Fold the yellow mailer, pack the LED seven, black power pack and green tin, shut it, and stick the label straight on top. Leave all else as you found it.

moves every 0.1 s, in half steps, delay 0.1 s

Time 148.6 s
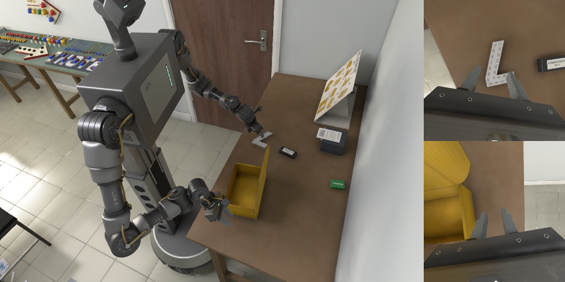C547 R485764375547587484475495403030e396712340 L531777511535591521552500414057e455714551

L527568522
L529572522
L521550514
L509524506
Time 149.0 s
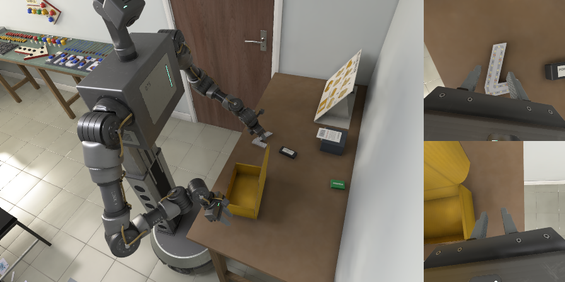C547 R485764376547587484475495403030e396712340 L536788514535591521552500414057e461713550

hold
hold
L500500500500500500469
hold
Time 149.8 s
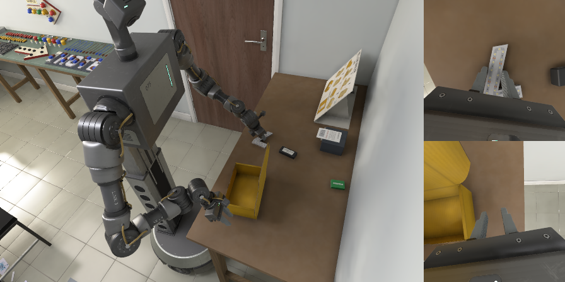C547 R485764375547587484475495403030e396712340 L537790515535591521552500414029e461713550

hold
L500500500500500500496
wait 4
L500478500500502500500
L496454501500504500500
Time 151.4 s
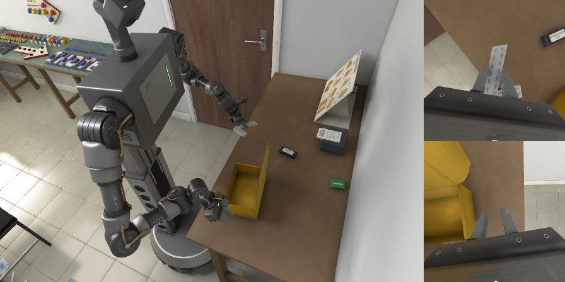C547 R485763376547587484475495403030e396712340 L510765517542590508520499402029e439702572

L450480433498532499500e575454543
L464492418496528501500e589480509
L474500412496526501500e599500477
L480500404496526501500e607514450
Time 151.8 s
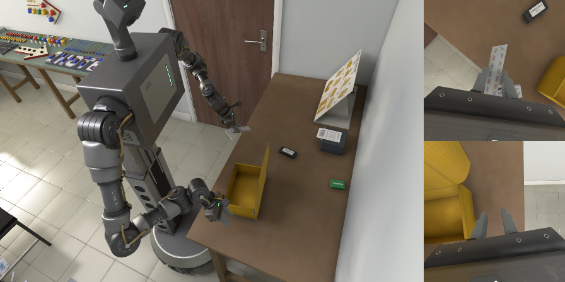C547 R485764375547587484475495403030e396712340 L503762505543590499503497400029e451697577

L477502399496528501500e611518434
L485502393498530499500e563538426
L493502386500532500500e490562421
L507502382499532502500e419586408
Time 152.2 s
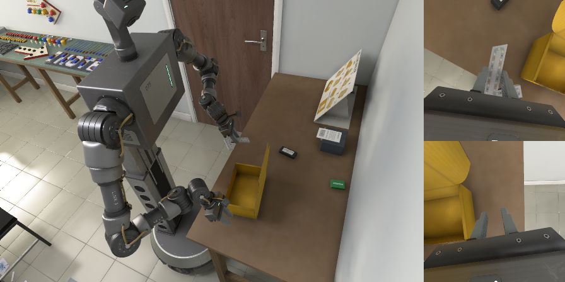C547 R485764375547587484475495403030e396712340 L500763482541590488481496402029e468704563

L517502382500532500500
L526504387502532501500
L532504387502532501500
L532506387501532502500
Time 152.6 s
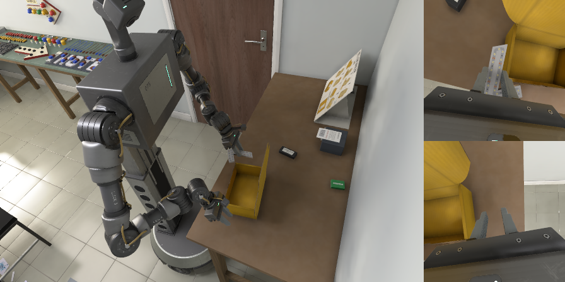C547 R485763376547587484475495403030e396712340 L504763463538591481463496407029e454716547

L532506387502532501500
L527520400503530503500
L522544417508530508500
L513572445515526514500
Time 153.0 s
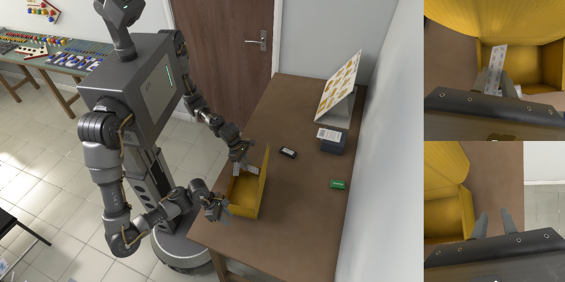C547 R485764375547587484475495403030e396712340 L510768440530592476442498418029e448724516

L505592474518520517500
L502588494515512512500
L499572502
L499546502
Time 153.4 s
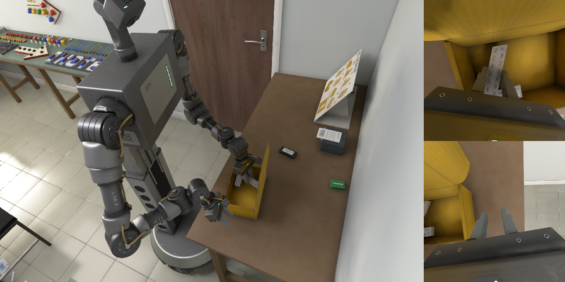C547 R485764375547587484475495403030e396712340 L511784436520597483435500424029e451724506

L499530502500500500511
L499516502
hold
hold
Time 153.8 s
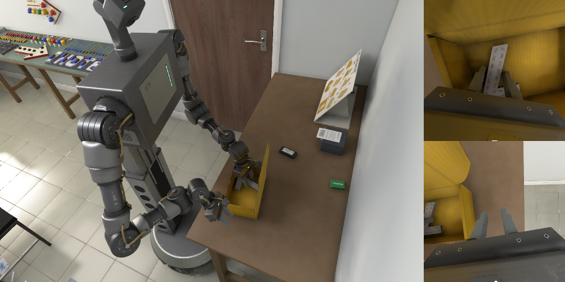C547 R485764375547587484475495403030e396712340 L511789437520597483435500424040e452724506

L500500500
L500500500
hold
hold
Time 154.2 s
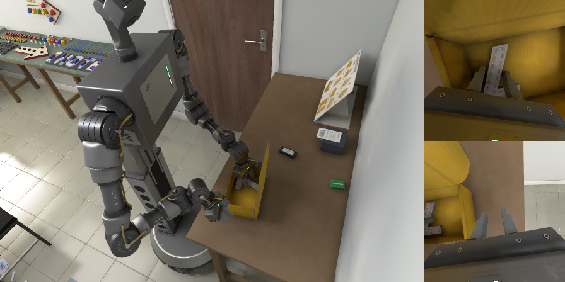C547 R485764375547587484475495403030e396712340 L511789437520597483435500424040e452724506

hold
L498458501497500497500
L493416502493500494500
L488396505485500486500
L487404511477500479526
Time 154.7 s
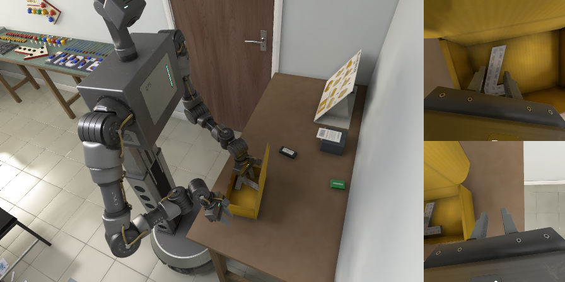C547 R485764375547587484475495403030e396712340 L510779437522595480435499424040e449724510

L490418530476500475500
L499432551478500475500
L509456581485498477500e467488601
L518476602491498481500e461482599
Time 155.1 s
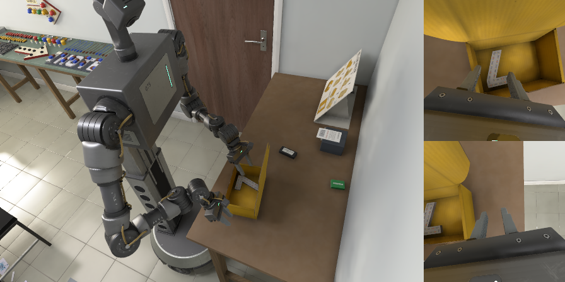C547 R485764375547587484475495403030e396712340 L509765442535588468435498424065e443724522

L525486614494498482500
L532490612496500482500
L554492599498498485500
L578494581501498490500
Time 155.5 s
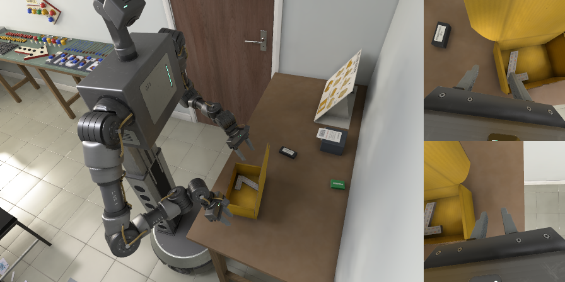C547 R485764376547587484475495403030e396712340 L514761465547580464435504424066e437719544

L596498565504498493500
L605504555505498495500
L604518544505498503500
L602532536507498512500
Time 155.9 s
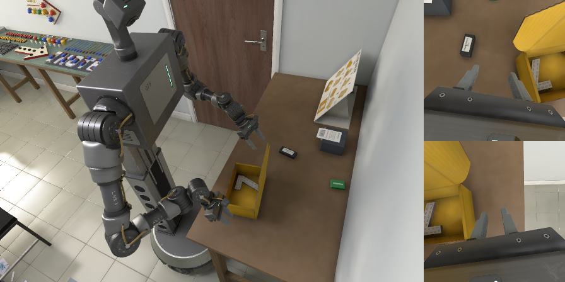C547 R485764375547587484475495403030e396712340 L533761477551579466437508423066e451716548

L599548526509498521500
L596558519510498525500
L595562517509498527500
L587556515508500525500
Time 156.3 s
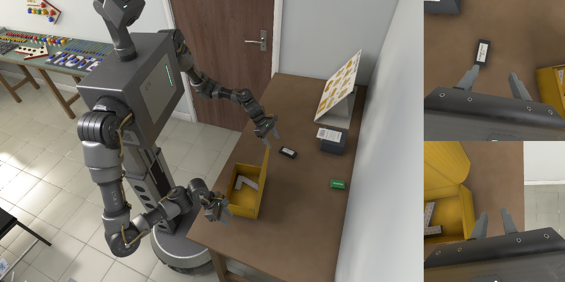C547 R485764376547587484475495403030e396712340 L552771483540587471437504423066e473714539

L555536511506500518500
L523516506
hold
hold
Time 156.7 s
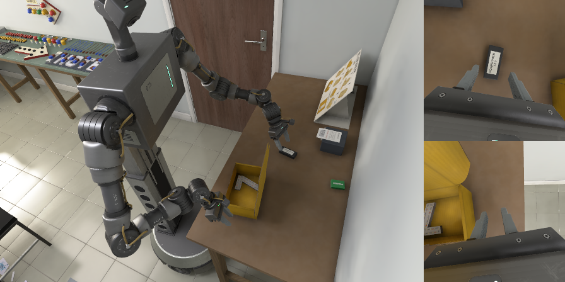C547 R485764375547587484475495403030e396712340 L562777484531591474437500423066e483711534

hold
hold
L513536489500498500500
L524568481
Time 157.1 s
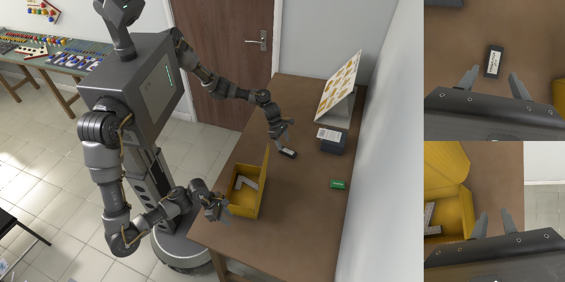C547 R485764375547587484475495403030e396712340 L562777484532591474437500423066e483711533

L524572480500498500500
L518548486
L508524492
hold
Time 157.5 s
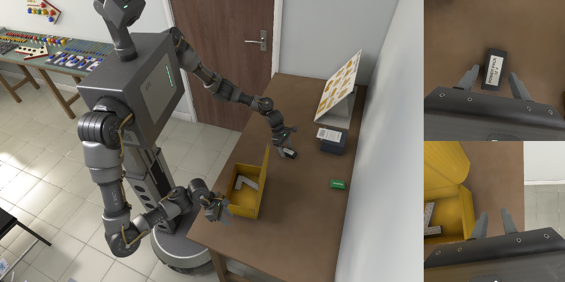C547 R485764375547587484475495403030e396712340 L566788481531591474438500422066e487710527

L500500500
L499500502500500500469
hold
hold
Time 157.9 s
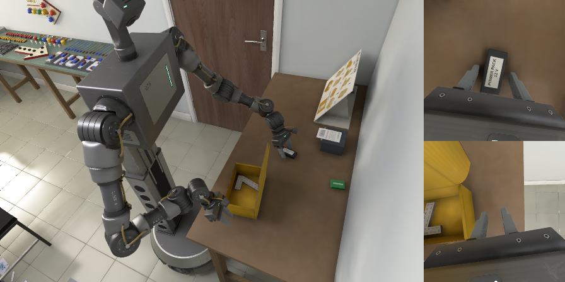C547 R485764376547587484475495403030e396712340 L566790481532591474438500422059e488710527

hold
hold
hold
hold
hold
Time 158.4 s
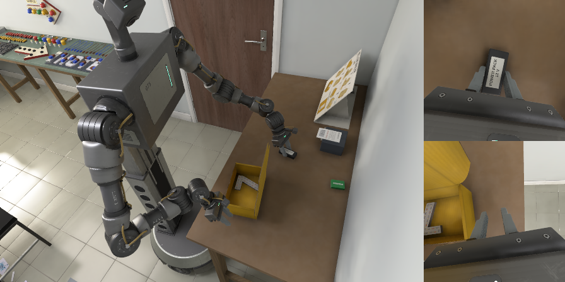C547 R485764375547587484475495403030e396712340 L566790481532591474438500422039e488710527

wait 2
L498476499500502500500
L494452498501504498500
L469432500502512492500
L436426498504522485500
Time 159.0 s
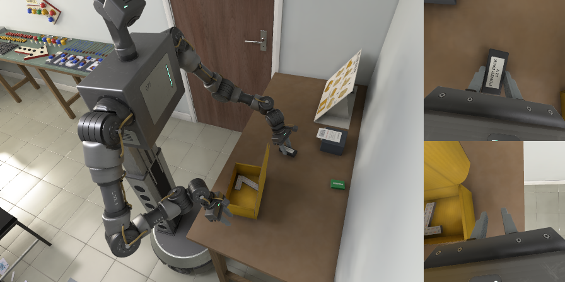C547 R485764375547587484475495403030e396712340 L564782481532591474435501424039e485710530

L409426499506528479500
L398430495506532477500
L394438494507532475500
L392444488506534477500
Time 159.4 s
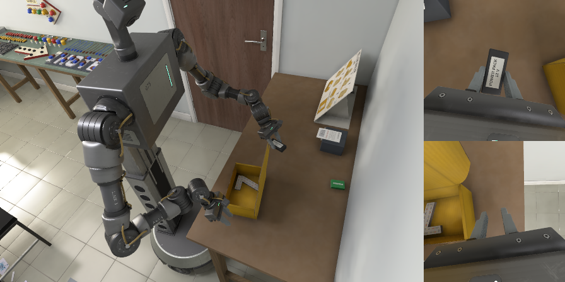C547 R485763376547587484475495403030e396712340 L546769480541587471423515438039e469713545

L387460474503534482500
L386476461501534490500
L386492447501536496500
L391498436501536498500
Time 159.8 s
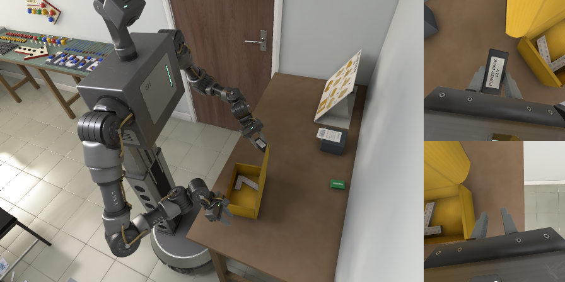C547 R485764376547587484475495403030e396712340 L527763475541584464414523455039e459713552

L408502418500536500500
L429502400500536500500
L446502386501536502500
L453504380501534502500
